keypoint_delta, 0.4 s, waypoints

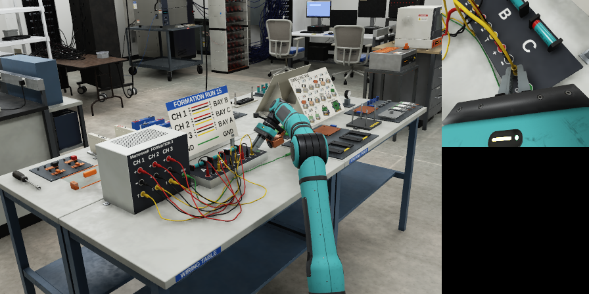R 118 730 1906, -60 74 -30, -44 1 90, 11. Camera 795, -2 35 94, 100 5 0

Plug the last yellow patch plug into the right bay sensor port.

R501499499506499488493500515
